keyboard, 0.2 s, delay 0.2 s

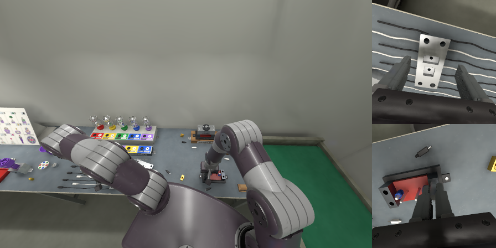R 130 775 265, 0 100 0, -100 0 4, 12. L -456 809 248, 0 100 0, -100 0 -3, 84. Base. Camera 869, 0 76 65, 100 0 0

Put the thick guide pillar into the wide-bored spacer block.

R> d1 f1 z26
